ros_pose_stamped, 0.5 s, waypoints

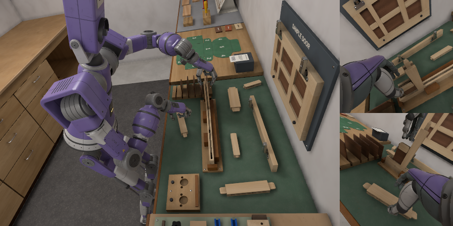R 327 125 63, -4 16 -99, 96 28 1, 58, tips 15 10 124, 23 83 125, 6 84 125, -10 40 66. L 482 231 192, -5 -8 -100, -100 1 5, 36, tips 15 -21 125, 24 -72 125, 6 -72 125, -10 -40 66. Base. Camera 502 -754 908, -18 72 -67, 98 8 -19
right_pose: {position: {x: 0.3269, y: 0.1249, z: 0.0630}, orientation: {x: -0.597, y: -0.798, z: -0.054, w: 0.063}}
right_gripper: {position: 0.0584}
right_thumb: {thumb_x: 0.0150, thumb_y: 0.0101, thumb_z: 0.1244}
right_index: {index_x: 0.0234, index_y: 0.0831, index_z: 0.1254}
right_middle: {middle_x: 0.0063, middle_y: 0.0837, middle_z: 0.1250}
right_ring: {ring_x: -0.0100, ring_y: 0.0403, ring_z: 0.0659}
left_pose: {position: {x: 0.4820, y: 0.2306, z: 0.1917}, orientation: {x: 0.702, y: -0.711, z: 0.012, w: 0.048}}
left_gripper: {position: 0.0363}
left_thumb: {thumb_x: 0.0151, thumb_y: -0.0207, thumb_z: 0.1245}
left_index: {index_x: 0.0241, index_y: -0.0717, index_z: 0.1250}
left_middle: {middle_x: 0.0063, middle_y: -0.0723, middle_z: 0.1250}
left_ring: {ring_x: -0.0098, ring_y: -0.0402, ring_z: 0.0659}
base: {forward: 0.0000, left: 0.0000, turn_left: 0.000}

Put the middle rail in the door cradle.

right_pose: {position: {x: 0.3285, y: 0.1234, z: 0.0556}, orientation: {x: -0.627, y: -0.772, z: -0.063, w: 0.082}}
right_gripper: {position: 0.0587}
right_thumb: {thumb_x: 0.0151, thumb_y: 0.0097, thumb_z: 0.1244}
right_index: {index_x: 0.0234, index_y: 0.0833, index_z: 0.1254}
right_middle: {middle_x: 0.0060, middle_y: 0.0843, middle_z: 0.1250}
right_ring: {ring_x: -0.0100, ring_y: 0.0404, ring_z: 0.0660}
left_pose: {position: {x: 0.4821, y: 0.2306, z: 0.1914}, orientation: {x: 0.702, y: -0.711, z: 0.012, w: 0.048}}
left_gripper: {position: 0.0360}
left_thumb: {thumb_x: 0.0153, thumb_y: -0.0205, thumb_z: 0.1243}
left_index: {index_x: 0.0241, index_y: -0.0718, index_z: 0.1250}
left_middle: {middle_x: 0.0062, middle_y: -0.0717, middle_z: 0.1254}
left_ring: {ring_x: -0.0098, ring_y: -0.0402, ring_z: 0.0663}
